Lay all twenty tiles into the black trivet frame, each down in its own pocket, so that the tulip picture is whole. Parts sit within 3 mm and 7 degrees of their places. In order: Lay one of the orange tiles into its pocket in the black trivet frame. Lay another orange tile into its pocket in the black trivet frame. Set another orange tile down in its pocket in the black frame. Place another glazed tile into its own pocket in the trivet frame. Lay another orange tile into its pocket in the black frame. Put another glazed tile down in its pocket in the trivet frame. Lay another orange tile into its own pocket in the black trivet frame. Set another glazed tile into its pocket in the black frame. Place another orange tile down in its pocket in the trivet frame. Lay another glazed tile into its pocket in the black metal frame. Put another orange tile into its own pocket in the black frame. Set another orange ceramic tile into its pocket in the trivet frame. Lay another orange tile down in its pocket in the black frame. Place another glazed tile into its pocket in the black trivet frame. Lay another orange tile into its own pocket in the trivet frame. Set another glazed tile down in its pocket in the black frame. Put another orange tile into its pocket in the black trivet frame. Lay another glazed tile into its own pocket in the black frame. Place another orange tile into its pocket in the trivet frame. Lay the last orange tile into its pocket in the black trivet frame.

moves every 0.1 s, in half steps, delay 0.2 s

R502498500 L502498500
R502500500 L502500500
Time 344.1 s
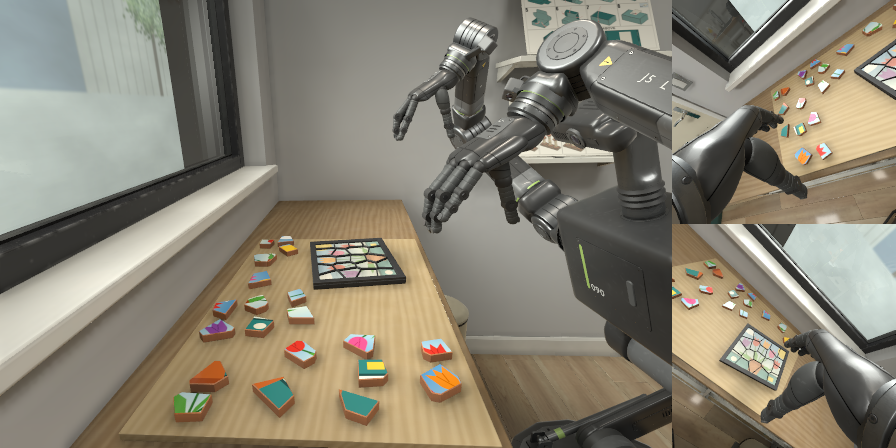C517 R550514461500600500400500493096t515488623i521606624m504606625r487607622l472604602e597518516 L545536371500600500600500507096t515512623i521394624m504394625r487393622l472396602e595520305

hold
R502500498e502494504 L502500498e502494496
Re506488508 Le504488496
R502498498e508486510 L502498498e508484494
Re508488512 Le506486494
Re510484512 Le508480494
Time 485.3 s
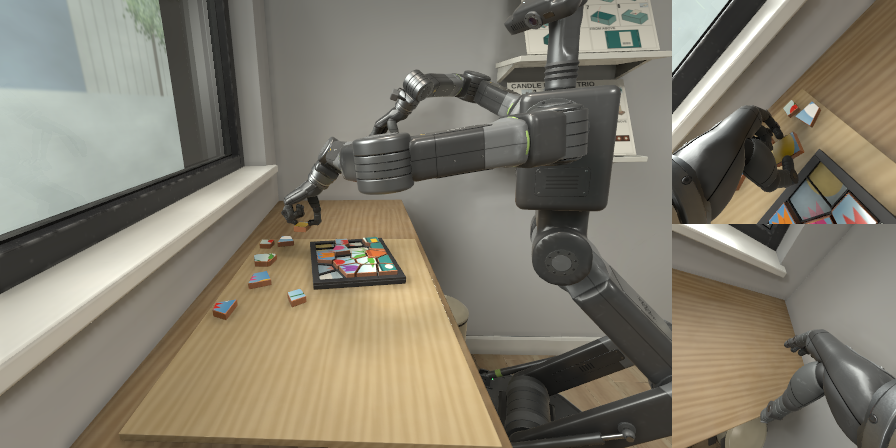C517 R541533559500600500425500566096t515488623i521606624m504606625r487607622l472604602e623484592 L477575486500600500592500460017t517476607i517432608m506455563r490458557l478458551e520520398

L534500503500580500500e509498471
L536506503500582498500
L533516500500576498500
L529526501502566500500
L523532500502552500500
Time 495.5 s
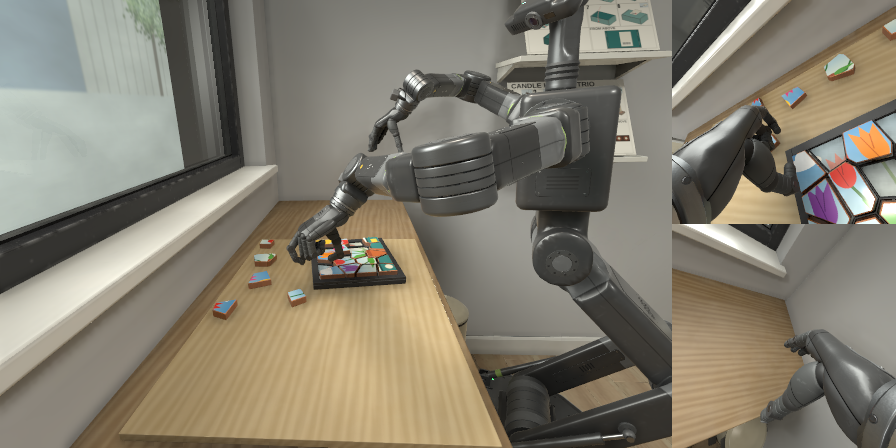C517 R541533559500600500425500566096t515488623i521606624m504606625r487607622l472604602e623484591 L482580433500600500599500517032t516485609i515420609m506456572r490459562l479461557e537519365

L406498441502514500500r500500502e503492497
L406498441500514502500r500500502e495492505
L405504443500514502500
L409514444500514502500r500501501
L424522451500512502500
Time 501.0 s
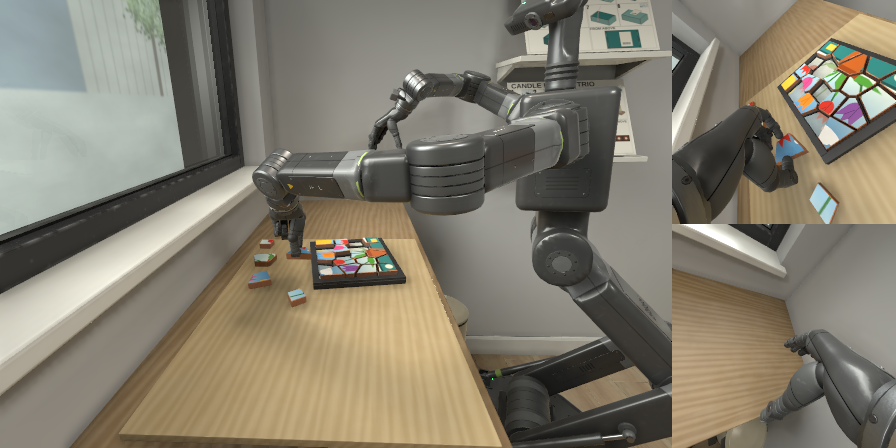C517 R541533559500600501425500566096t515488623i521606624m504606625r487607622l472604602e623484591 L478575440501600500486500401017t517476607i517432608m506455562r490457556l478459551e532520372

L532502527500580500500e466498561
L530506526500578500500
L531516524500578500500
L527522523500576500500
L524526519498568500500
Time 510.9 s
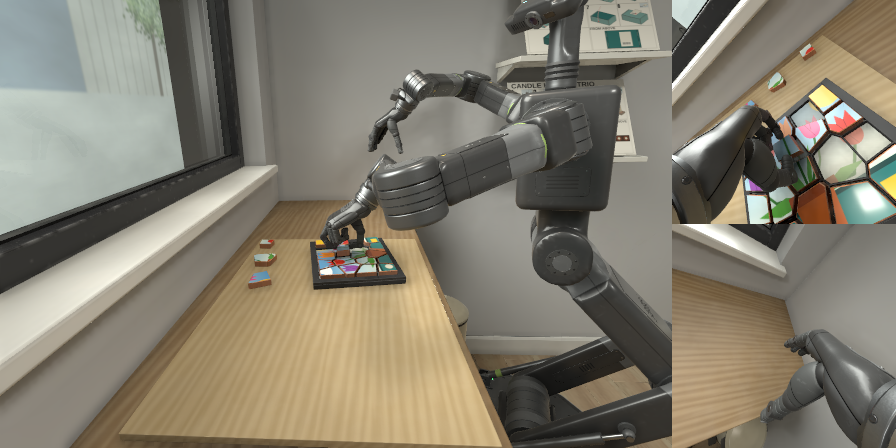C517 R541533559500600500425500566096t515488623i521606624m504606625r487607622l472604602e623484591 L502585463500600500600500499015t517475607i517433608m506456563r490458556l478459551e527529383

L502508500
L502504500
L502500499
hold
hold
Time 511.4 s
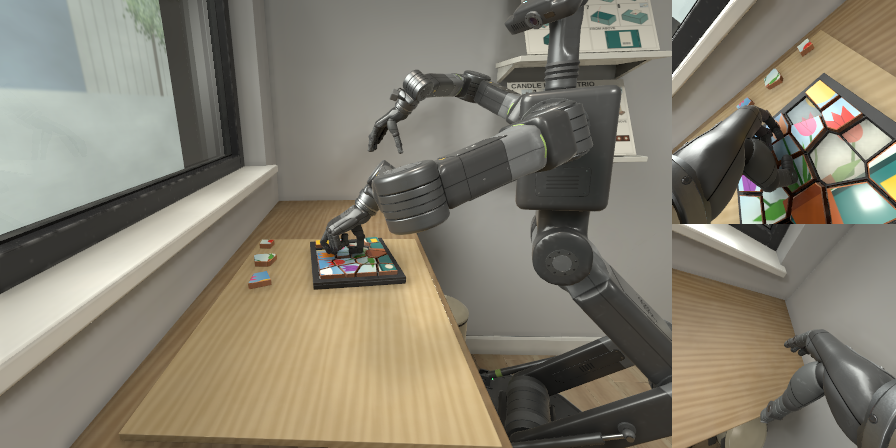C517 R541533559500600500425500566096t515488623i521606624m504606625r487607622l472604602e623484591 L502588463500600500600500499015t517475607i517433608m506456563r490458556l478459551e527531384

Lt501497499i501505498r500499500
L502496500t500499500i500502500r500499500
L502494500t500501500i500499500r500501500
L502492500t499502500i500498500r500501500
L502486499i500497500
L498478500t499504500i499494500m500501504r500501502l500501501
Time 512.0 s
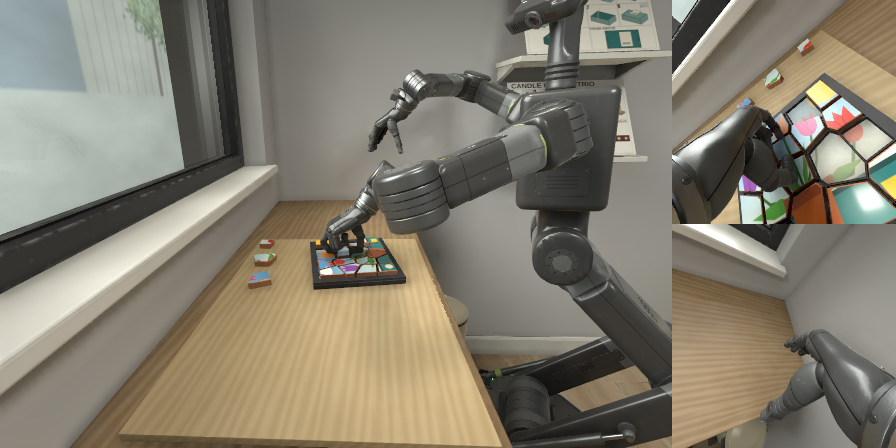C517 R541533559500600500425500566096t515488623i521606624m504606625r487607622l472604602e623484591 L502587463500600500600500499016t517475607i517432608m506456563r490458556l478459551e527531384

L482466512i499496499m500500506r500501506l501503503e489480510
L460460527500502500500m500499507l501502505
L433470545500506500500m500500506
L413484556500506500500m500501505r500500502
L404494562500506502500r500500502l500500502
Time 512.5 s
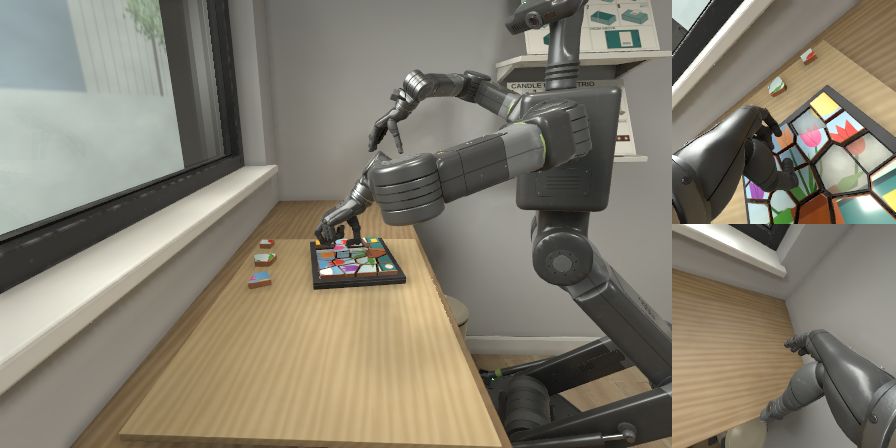C517 R541533559500600501425500566096t515488623i521606624m504606625r487607622l472604602e623484591 L496581466500600500600500498023t516479607i517427608m506455569r490459562l479461555e524527388

L401496563500508502500m500500502r500500502e478496569
L399496563501508502500r500500502l500500502e479492573
L399496563501508502500r500500502e483494580
L402506561501506502500l500500502e488502588
L406514560501506502500
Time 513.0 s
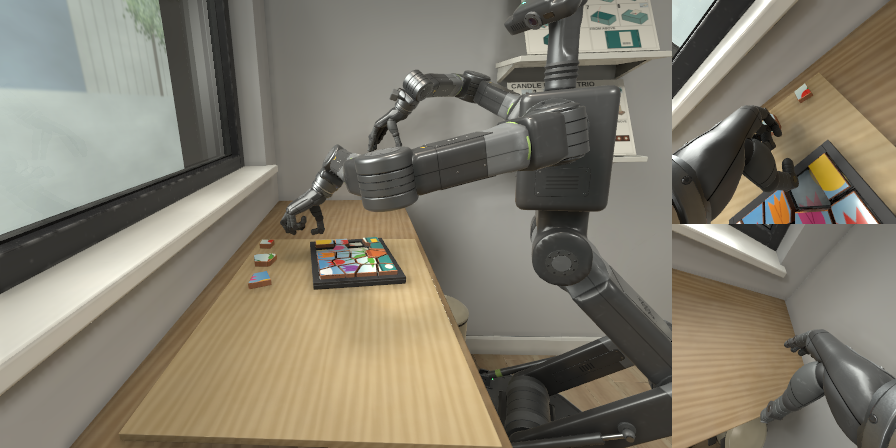C517 R541533559500600501425500566096t515488623i521606624m504606625r487607622l472604602e623484591 L471580483500600500600500492023t516480607i517427608m506456574r490459565l478461558e519526407

L419524551500506502500
L436524541500506502500
L454524527
L468520519501502502500
hold
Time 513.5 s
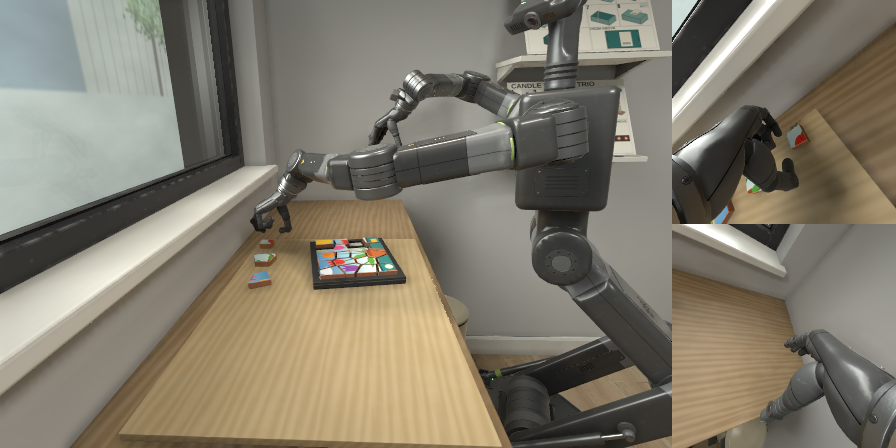C517 R541533559500600500425500566096t515488623i521606624m504606625r487607622l472604602e623484591 L450585496501600499599499487023t516480607i517427608m506456574r490459566l478461560e519528428

L498504501
L500498498
hold
L500500498
L500510500
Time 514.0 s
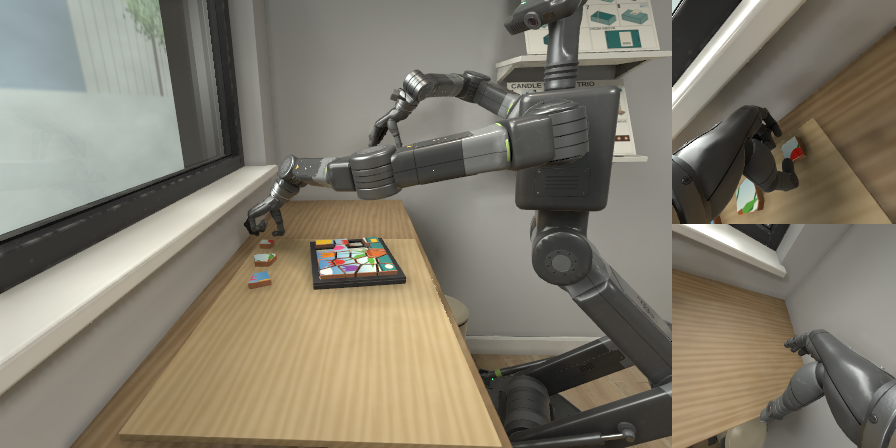C517 R541533559500600500425500566096t515488623i521606624m504606625r487607622l472604602e623484591 L447587498500600500599500486023t516480607i517427608m506456574r490459566l478461560e519529431

L500522500
L502524500
L502518499
L502508499
hold
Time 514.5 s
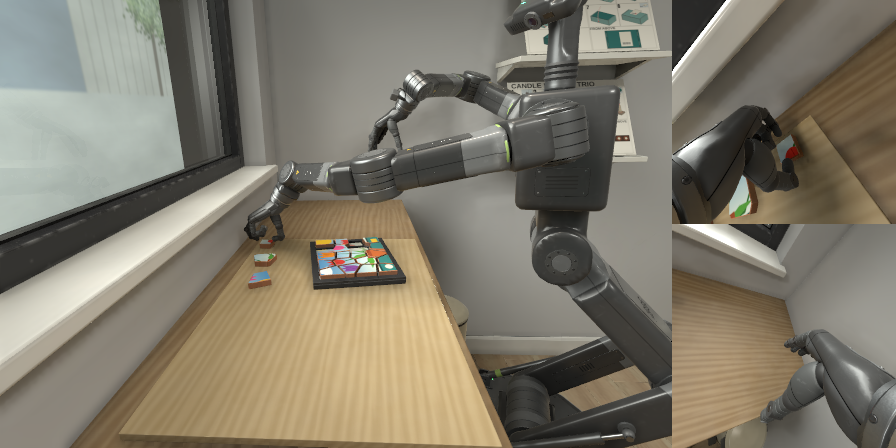C517 R541533559500600500425500566096t515488623i521606624m504606625r487607622l472604602e623484591 L447591498500600500599500486023t516480607i517427608m506456574r490459566l478461560e520531432

hold
Lt500497500i500503500
Lt501495500i501505500
Lt501495500
Li501505500
Lt500503499i499500500
Lt500500499i500502499l501500499
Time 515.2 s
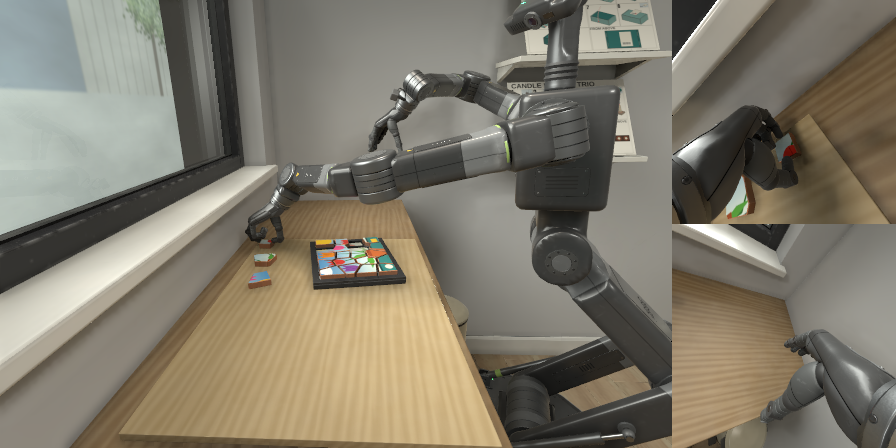C517 R541533559500600500425500566096t515488623i521606624m504606625r487607622l472604602e623484591 L447592498500600500599500486017t517476607i517431608m506456574r490459566l478461560e520532432

Lt500497498i501504498m500500497r500500497l501500497
Lt500495499i501505498
L502496499m500500497r500500497
L500484498m500500497r500500497l501499497
L502468499m500500497
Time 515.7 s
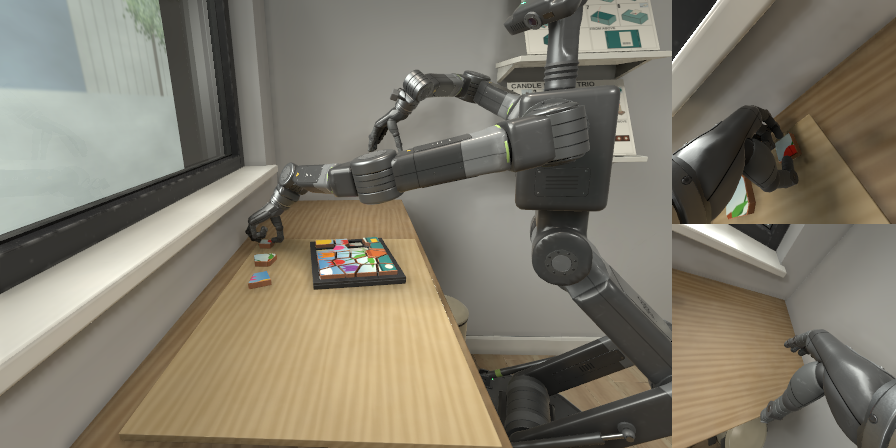C517 R541533559500600500425500566096t515488623i521606624m504606625r487607622l472604602e623484591 L447592498500600500599500486017t517476606i517432607m506456571r490459563l479461557e520532432

L507442498502506500500m500500497r500500497e490470481
L516426496502516499500m500500497r500500497l500500498
L531428491500540500500
L552448491500564500500m500500497r500499497l500500498
L563470489500578500500
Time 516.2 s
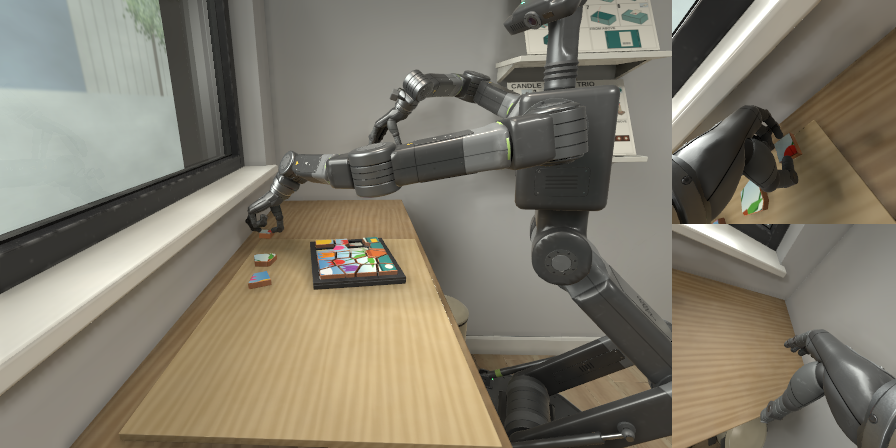C517 R541533559500600500425500566096t515488623i521606624m504606625r487607622l472604602e623484591 L449580498500600501598500479017t517476607i517432607m506456567r490459559l479460554e518525424

L565488490500582500500
L564498492500582500500m500499498r500499499l500499499e506506444
L564498492500582498500e508506454
L564498492500582498500e506508470
L564498492502584499500r499499499l500499499
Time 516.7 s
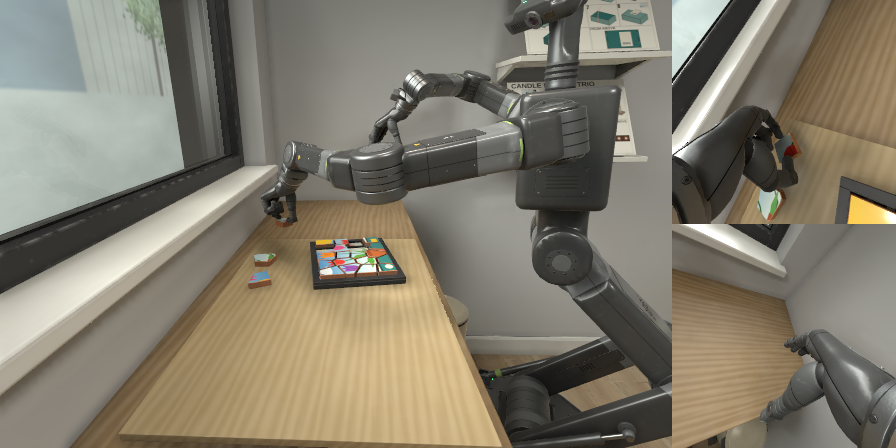C517 R541533559500600500425500566096t515488623i521606624m504606625r487607622l472604602e623484591 L464575495499600500562500422017t517476607i517432607m506456564r490458557l479460552e519526407

L564498492502584500500
L565498490500582500500
L565500490500582500500
L566500492500582498500
L566500492500582498500
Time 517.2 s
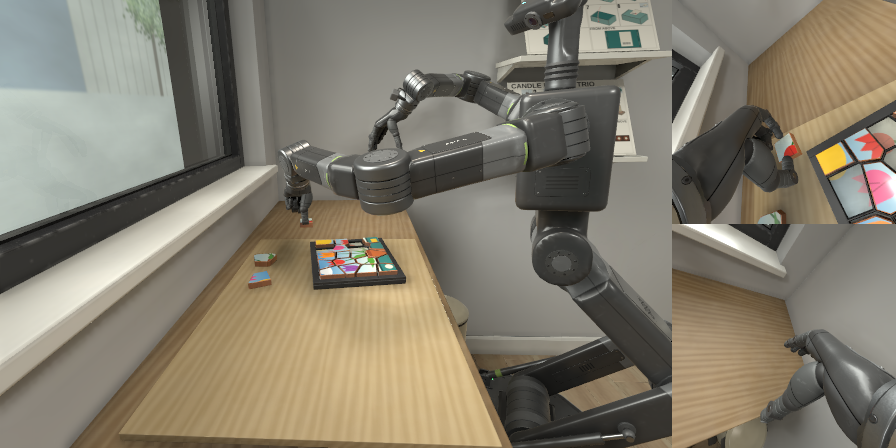C517 R541533559500600500425500566096t515488623i521606624m504606625r487607622l472604602e623484591 L480575493499600500495500400017t517476607i517432607m506455563r490457556l478458551e520529405

L566498494500582500500e495500536
L564498492498582500500e494496538
L566500492498582500500e495496542
L566506492498582500500e497502543
L564510492500580500500e497504545
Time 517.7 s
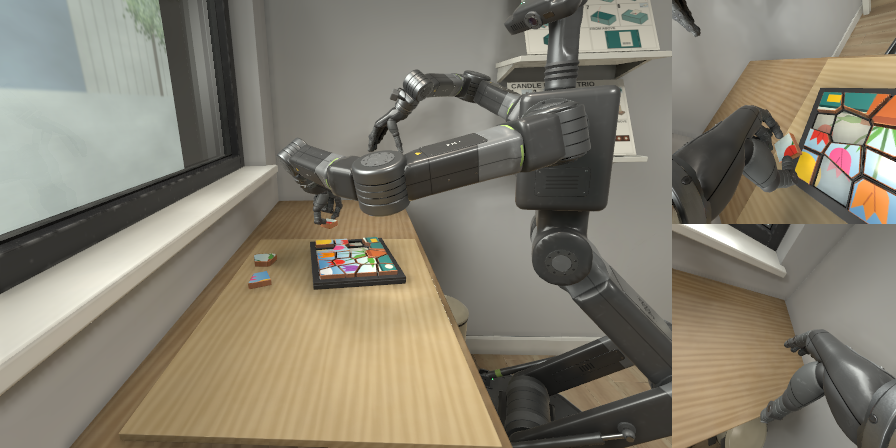C517 R541533559500600500425500566096t515488623i521606624m504606625r487607622l472604602e623484591 L496575491499600501430500428017t517476607i517432607m506455563r490457556l478458551e519530413

L558524492499572498500e500510539
L547532494498558500500
L533532494498542500500
L524526496500530500500
L513514497500516500500
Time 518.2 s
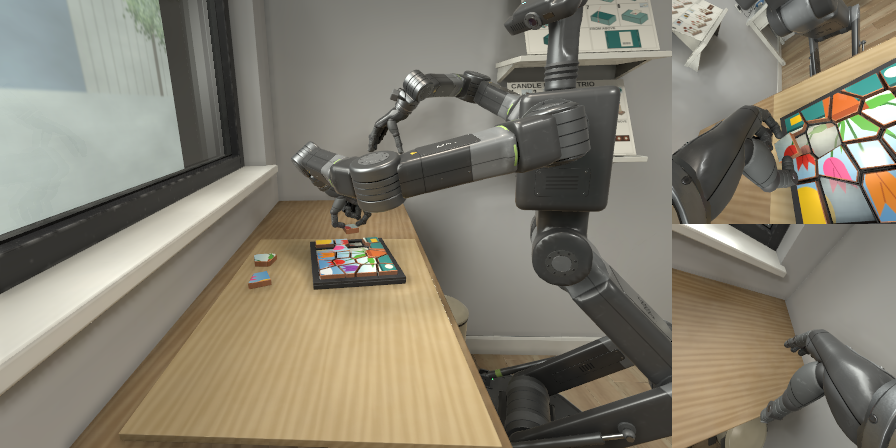C517 R541533559500600500425500566096t515488623i521606624m504606625r487607622l472604602e623484591 L510580489500600501402500482017t517476607i517432607m506455563r490457556l478458551e519533420

hold
hold
hold
L500504500
L500510500
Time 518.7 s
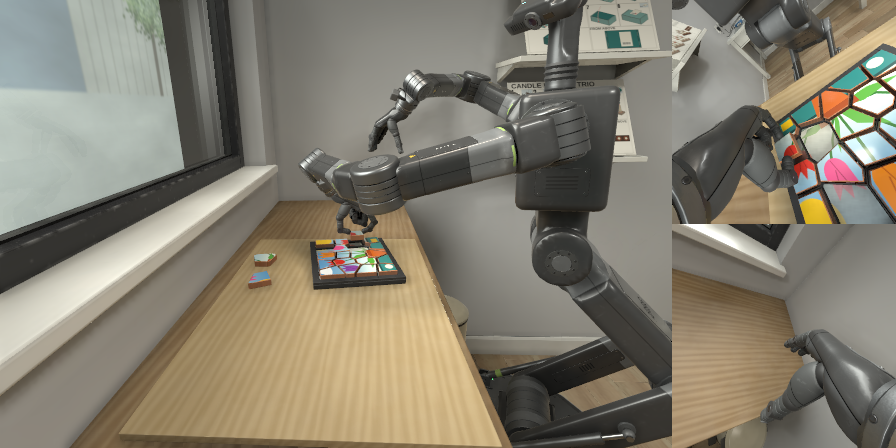C517 R541533559500600500425500566096t515488623i521606624m504606625r487607622l472604602e623484591 L512583489500600501400500492017t517476607i517432607m506455563r490457556l478458551e519534422

L500516500498500500500
L500518500
L502514499
L502510499
hold
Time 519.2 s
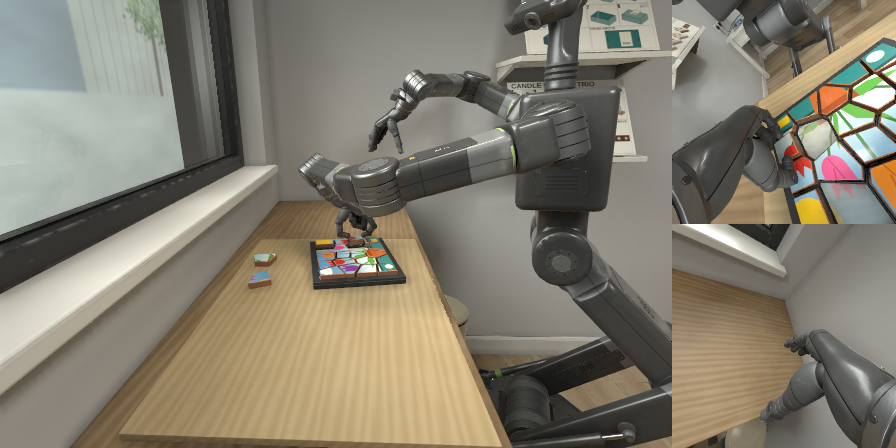C517 R541533559500600500425500566096t515488623i521606624m504606625r487607622l472604602e623484591 L512587489500600500400500492017t517476607i517432607m506455563r490457556l478458551e520535423

L500500498
hold
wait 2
Lt500497498i500504499
L502496499t500499500i500501500
L502494499t500501500i500499500
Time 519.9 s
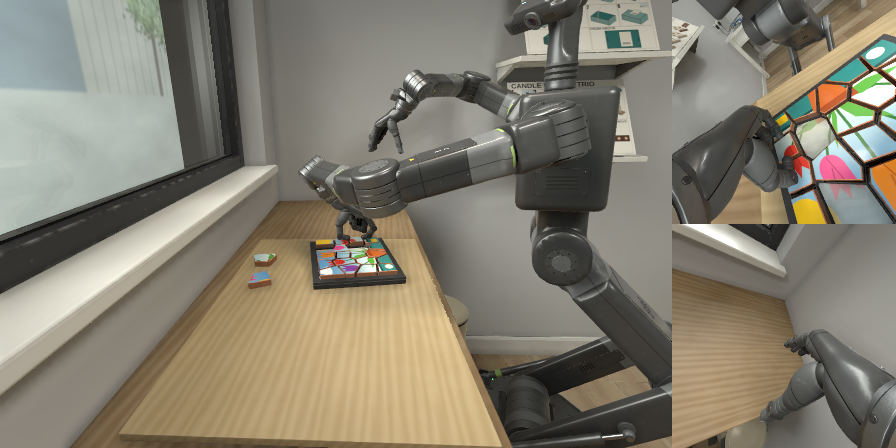C517 R541533559500600500425500566096t515488623i521606624m504606625r487607622l472604602e623484591 L512588489500600500400500492017t517476607i517432608m506455563r490457556l478458551e520536423

L500492498t500502500
L500486498502500500500t500503500i500498500
L497478497502496500500t499506500i499493500m500501505r500502503l500501501
L480466491504484501500t499507501i499491500m500500506r500502506l501502505
L455458482506468501500t499505500m500500506r500502506l500501504
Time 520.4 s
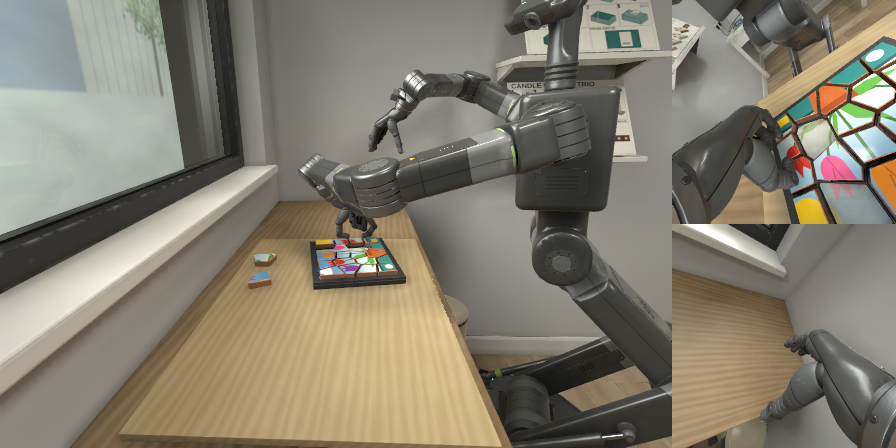C517 R541533559500600500425500566096t515488623i521606624m504606625r487607622l472604602e623484591 L512586489500600500400500491022t517479607i517429608m506455564r490458556l478459551e520535422

L425468470508448502500m500500506r500500503l501501506
L404484463510432502500m500501505r500500502e499486446
L395496460509426504500m500501504r500500502l501501504
L392496462509424506500l500500502
L392498462506424508500r500500502
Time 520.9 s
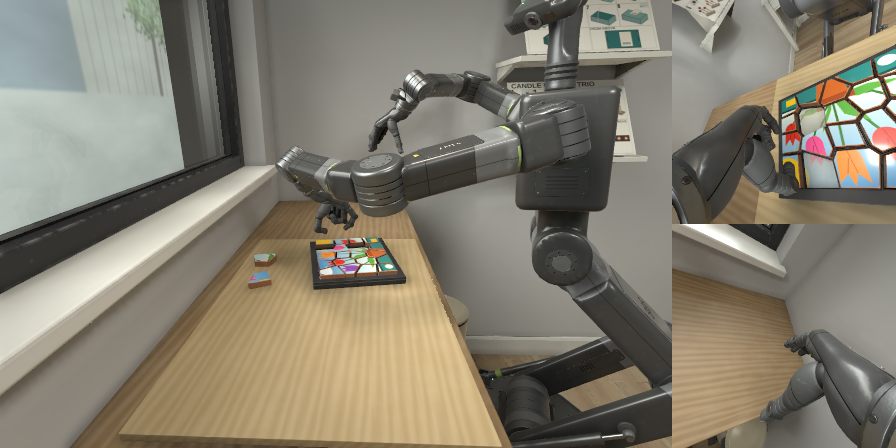C517 R541533559500600500425500566096t515488623i521606624m504606625r487607622l472604602e623484591 L492580482497600506415500447030t516484607i516422608m506457573r490460563l479461558e519531411

L394500462506424508500r500500502
L394504464506424510500
L397510465504426509500e506498477
L410518471502434509500e503498486
L427522477502446509500
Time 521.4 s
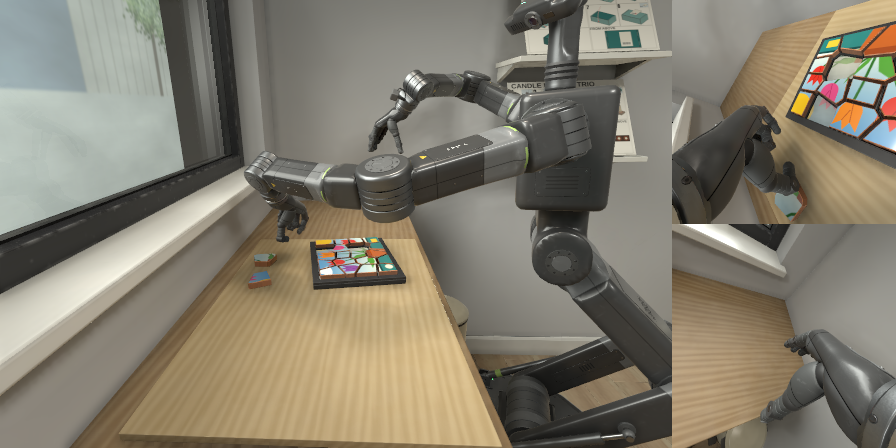C517 R541533559500600500425500566096t515488623i521606624m504606625r487607622l472604602e623484591 L464581473486599505466500406030t516484607i516422608m506457574r490460566l478461559e520531403

L446524484500462508500
L466518489500474506500
L485510496
L496502499500496502500
hold
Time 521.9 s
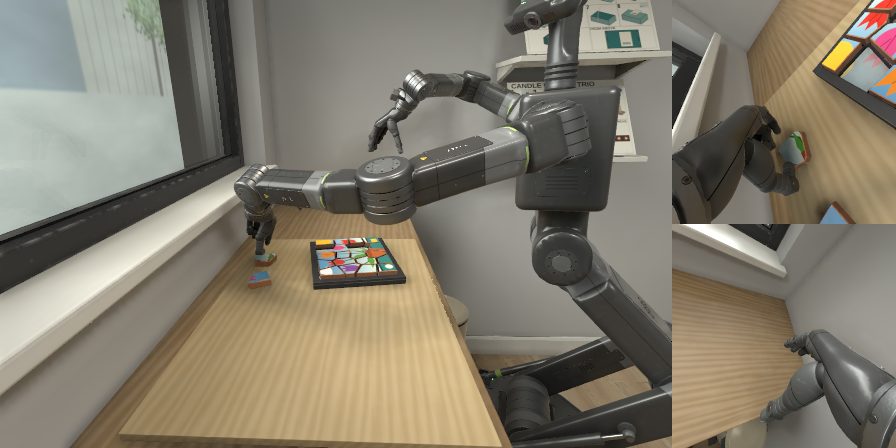C517 R541533559500600500425500566096t515488623i521606624m504606625r487607622l472604602e623484591 L451586469481598501498501400030t516484607i516422608m506457574r490460566l478461559e521532403

hold
hold
hold
L504514501t499502502i499498502
L503528503
L503530503
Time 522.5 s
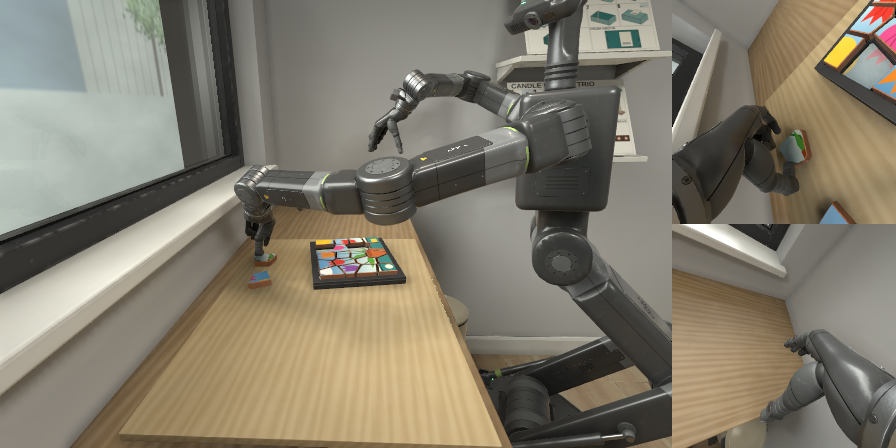C517 R541533559500600501425500566096t515488623i521606624m504606625r487607622l472604602e623484591 L451587469481598501498500400030t516484607i516421608m506457574r490460566l478461559e521533403

L501518502t500501501i500500501
L502508500
hold
L502498499
hold
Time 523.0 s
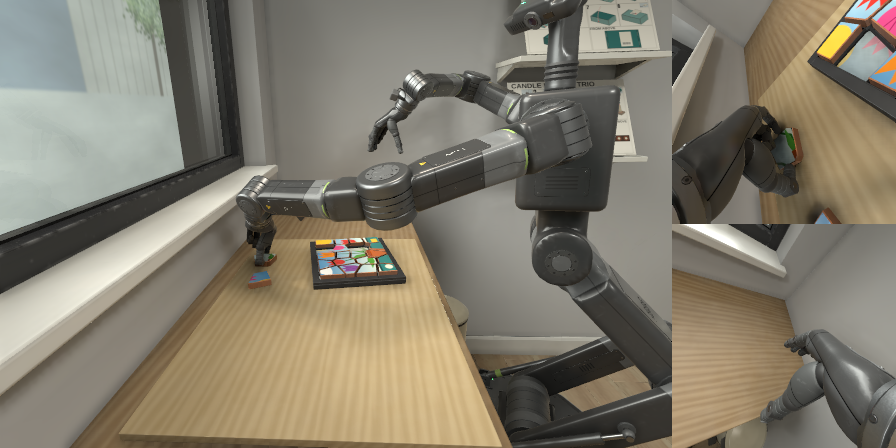C517 R541533559500600500425500566096t515488623i521606624m504606625r487607622l472604602e623484591 L451592469481598501498500400033t515486609i515420610m506457574r490460566l478461559e521535405

Lt501498497i501503497
Lt501496497i501505497
Lt501495498
Lt499500500i500501500
Lt500498500i500503500
L502498500t500496500i500504499m500500497r500500497l501500498
L502496500
L502486500t501495499i501505499m500500497r500500497l501500497
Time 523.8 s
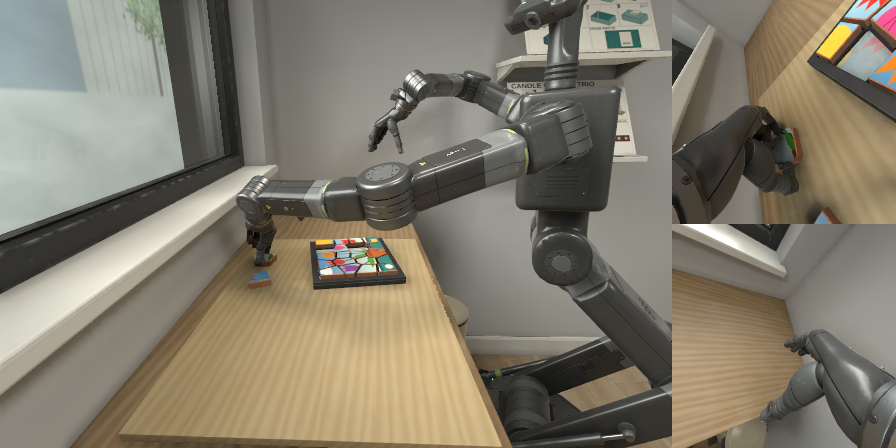C517 R541533559500600500425500566096t515488623i521606624m504606625r487607622l472604602e623484591 L451592469481598501498500400028t516484607i516424608m506457573r490460565l478461559e521535405

L504472501m500500497r500500497
L510448501t501494498i501506498m500500497l500500498
L526432503t500494498m500500497r500500497l500500498
L558434507500498500500e509472442
L593452509m500500497r500499497l501499498e517476426
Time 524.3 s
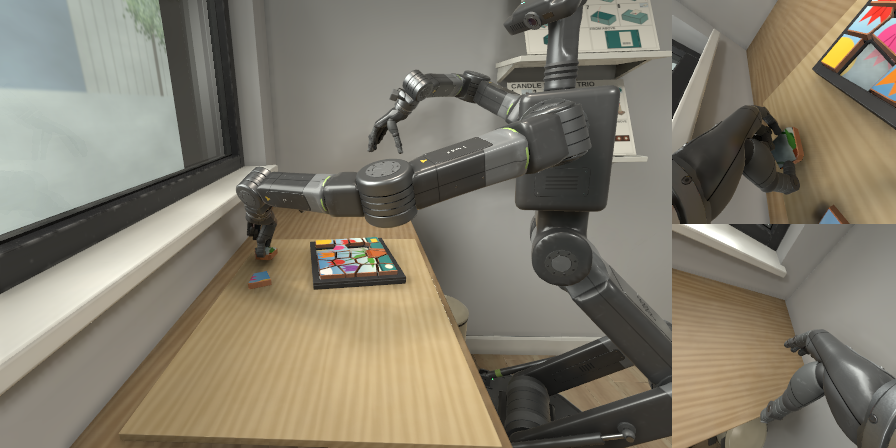C517 R541533559500600500425500566096t515488623i521606624m504606625r487607622l472604602e623484591 L453583470480598501498500400028t517483607i516423608m506457568r490460561l479460555e521532401

L614472513500498498500
L622488515500496498500m500500497r500499498l500499498
L624498517
L624500517500498500500
L624506517500498498500m500499499r500499499l500499499
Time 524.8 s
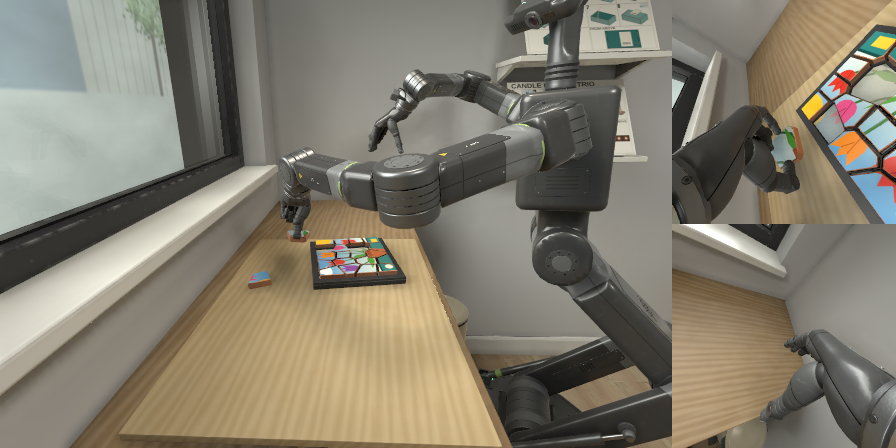C517 R541533559500600500425500566096t515488623i521606624m504606625r487607622l472604602e623484591 L480577473481598500501500400028t517482607i516423608m507457564r490459558l478459552e527528383

L620510516500496498500
L604518512e511502482
L586522510m500499499r500499499l500500499
L560520507
L542516507500498500500
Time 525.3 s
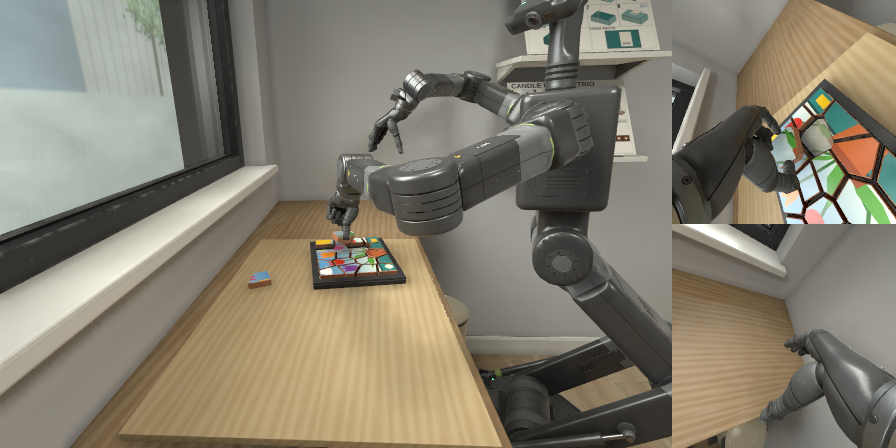C517 R541533559500600500425500566096t515488623i521606624m504606625r487607622l472604602e623484591 L507581476481598499503500400028t517482607i516423608m506455563r490458556l478458551e530529376

L522508504
L510502502500500498500
L502498500
hold
hold
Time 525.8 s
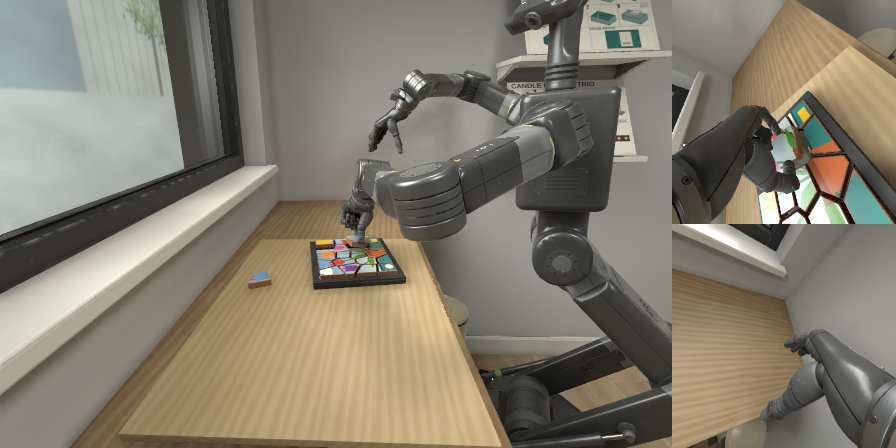C517 R541533559500600500425500566096t515488623i521606624m504606625r487607622l472604602e623484591 L512583477482598499503500400028t517482607i516423608m506455563r490457556l478458551e531530376

L502502499500502502500t498495498i501507498
L503508497500504502500
L503514497
L502516499
L502514500
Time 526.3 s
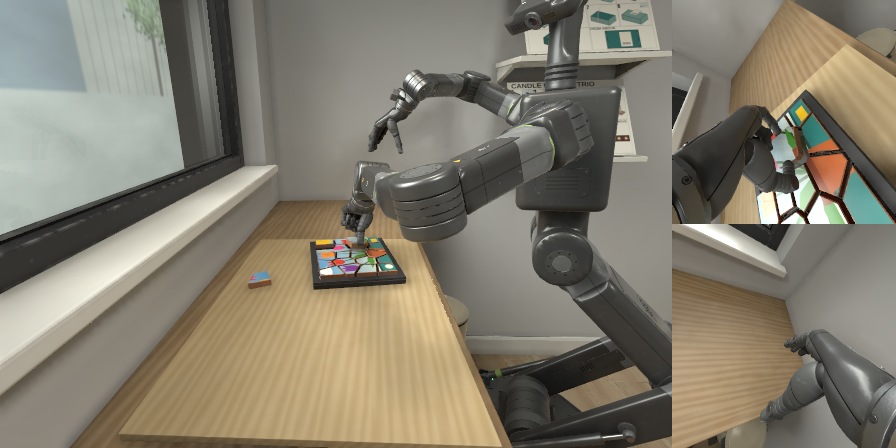C517 R541533559500600500425500566096t515488623i521606624m504606625r487607622l472604602e623484591 L512585476481598500501500400028t516482607i516423608m506455563r490457556l478458551e531531376

L502510500
hold
hold
hold
Lt500498499i501504499
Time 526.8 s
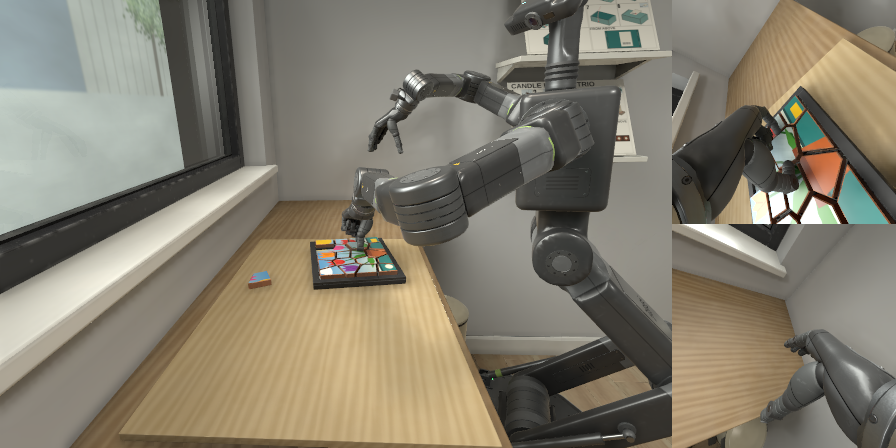C517 R541533559500600500425500566096t515488623i521606624m504606625r487607622l472604602e623484591 L512588476481598500502500400028t516482607i516423608m506455563r490457556l478458551e531532376

L502496500t500501500i500501500
L502494500i500499500
L500492500t499502501i499498501
L502484499t499503501m500501503r500501502l500501501
L499476496t500502501m500501506r500503503l501503503
L481466487500496498500r500502506l501502505
L456462472501492494500m500500506r500501504
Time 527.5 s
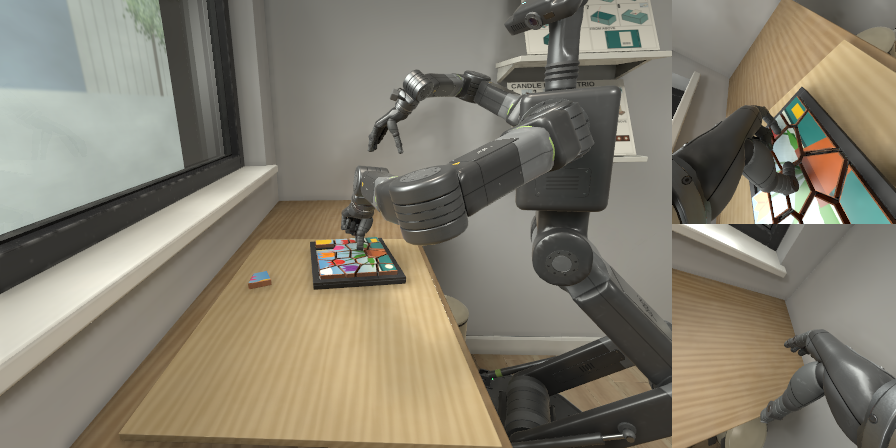C517 R541533559500600500425500566096t515488623i521606624m504606625r487607622l472604602e623484591 L513586476481598500501500400031t515485608i516421609m506456564r490458557l478459551e531531376

L425470454500488492500m500500506r500500503
L405482443500484492500r500500502l500500502
L397494436500482492500r500500502
L395496436502482492500r500500502l500500502
L395498436502482490500r500500502e498492501
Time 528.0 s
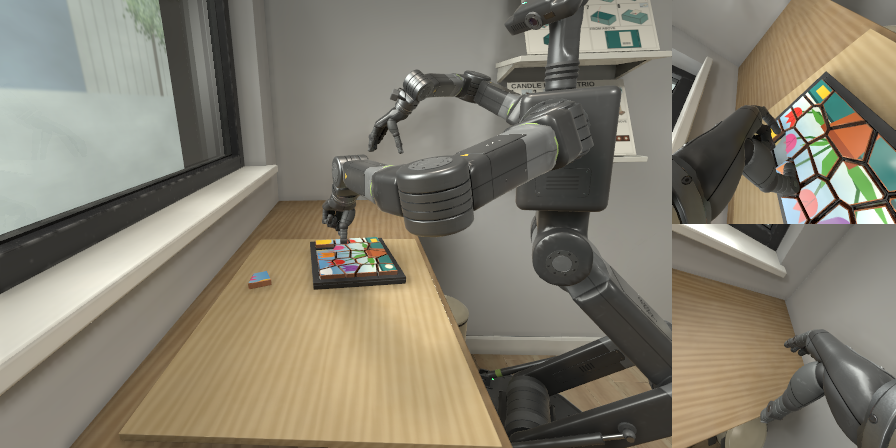C517 R541533559500600500425500566096t515488623i521606624m504606625r487607622l472604602e623484591 L496580467487599498511500401032t516485608i516421609m506456573r490460563l478461557e533527372

L397498436502482492500r500500502l501500502
L397504436502482492500r500500502
L398512439502482492500
L413520447501484494500
L430522457501488496500
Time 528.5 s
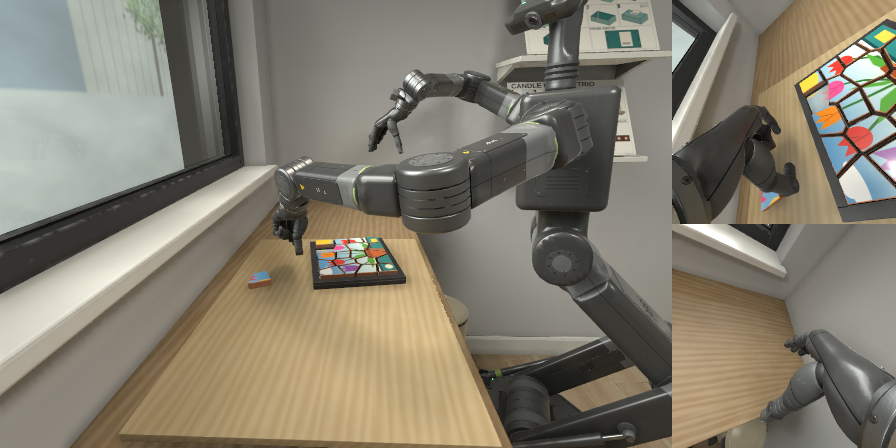C517 R541533559500600501425500566096t515488623i521606624m504606625r487607622l472604602e623484591 L469581450496600499527500404032t516485608i516421609m506456574r490460566l479461559e531527375

L452522469501492496500
L468516479500494498500
L486508490
hold
hold
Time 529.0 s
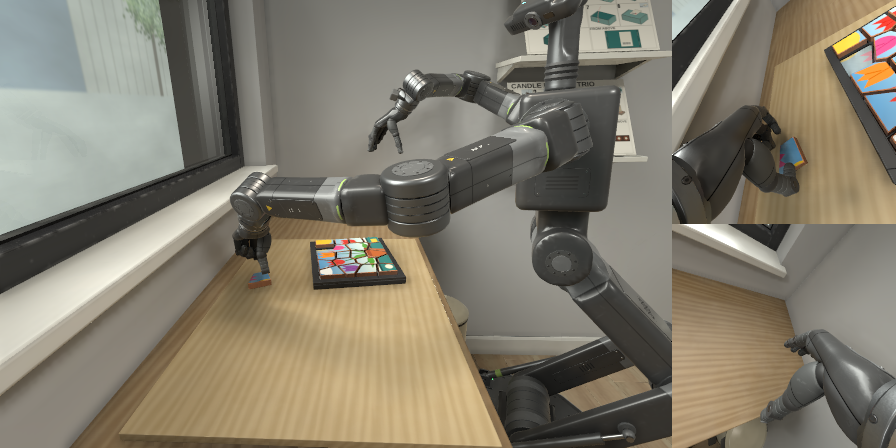C517 R541533559500600501425500566096t515488623i521606624m504606625r487607622l472604602e623484591 L454586442500600500535500406032t516485608i516421609m506456574r490460566l479461559e528530382

L502496500
L500500500
L500512500500498500500
L502524500
L502524500
L502518500
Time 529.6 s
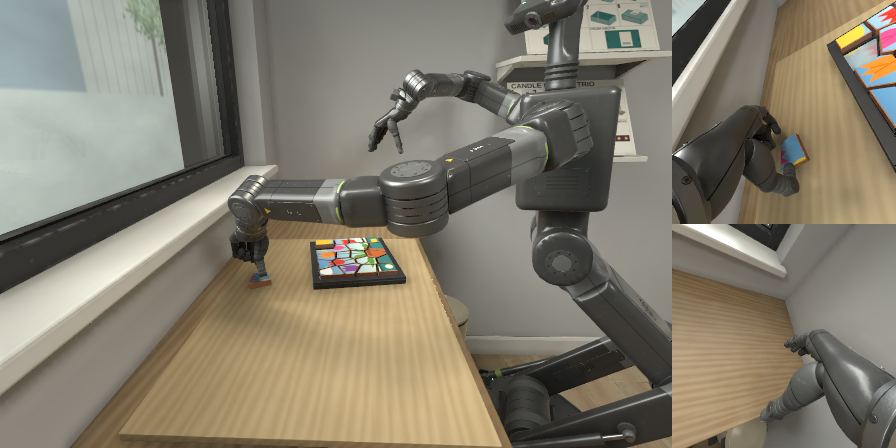C517 R541533559500600501425500566096t515488623i521606624m504606625r487607622l472604602e623484591 L454588441500600500536500407032t516485608i516421609m506456574r490460566l479461559e528532382

hold
hold
hold
hold
hold
Lt501495498i501505498
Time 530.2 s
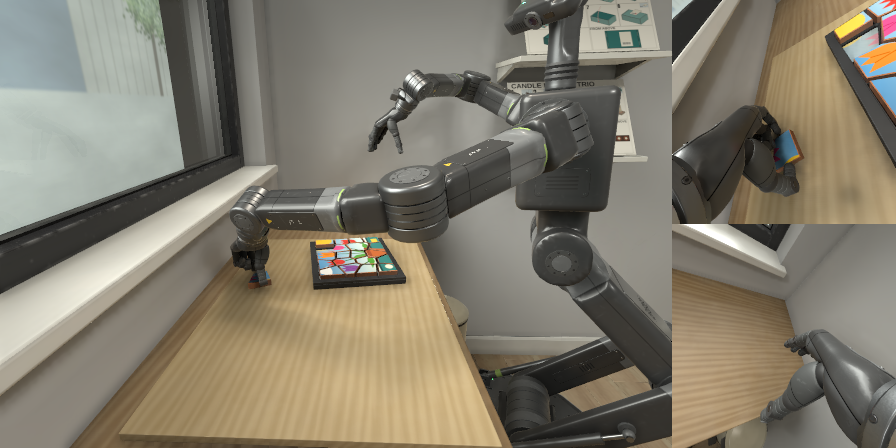C517 R541533559500600501425500566096t515488623i521606624m504606625r487607622l472604602e623484591 L454592441500600500536500407032t516485608i516421609m506456574r490460566l479461559e528533383

hold
hold
Lt499500499i500502500
Lt499498499
Lt500495499i501505499m500500497r500500497l500500498
L502490500
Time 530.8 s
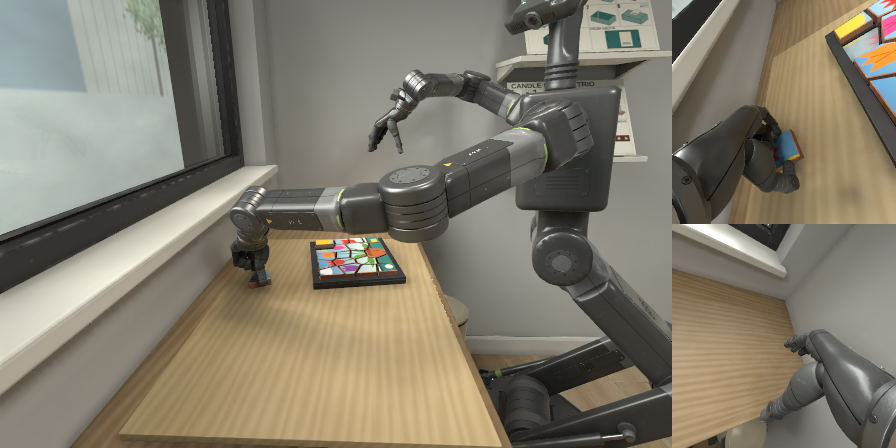C517 R541533559500600501425500566096t515488623i521606624m504606625r487607622l472604602e623484591 L454592441500600500536500407027t516482606i516425608m506456574r490460566l479461559e528533383

L502478500m500500497r500500497l501500497
L503456503500496500500m500500497r500500497e498476491
L507432506498490500500m500500497l501499498
L514426510498474500500m500500497r500500497l500500498
L524438519498452500500
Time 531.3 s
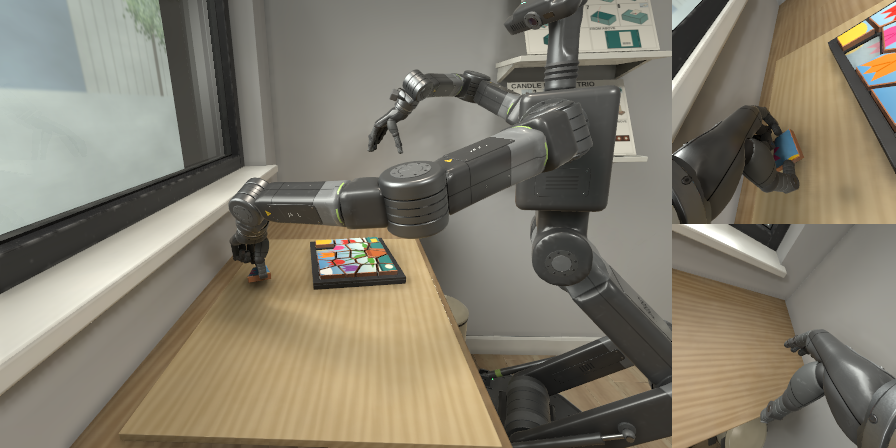C517 R541533559500600501425500566096t515488623i521606624m504606625r487607622l472604602e623484591 L454584442500600500539500408026t517482607i517425608m506456569r491460562l480461556e528529381

L532456527500436500500m500500497r500500497l500500498
L533476531502430500500
L533492531502430500500e506502491
L533496533500426500500m500499497r499499498l500499498e496512509
L535496534500420500500e488516522
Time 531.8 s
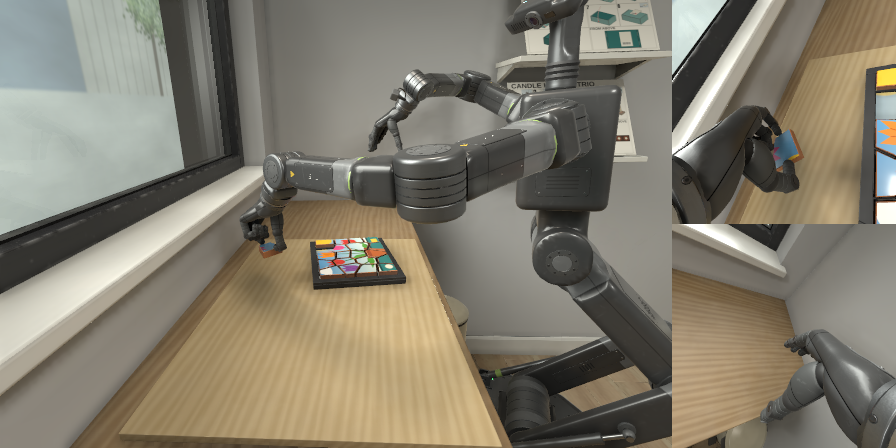C517 R541533559500600501425500566096t515488623i521606624m504606625r487607622l472604602e623484591 L461575448500600499579500438026t517482607i517425608m506456565r491460558l479460553e531524374

L537496534500418500500e478512538
L537496534500420500500e472512553
L536496536500418500500i500506498r500498499l500499499e468514568
L535498534500418500500e468516576
L537500534500420500500e467510587
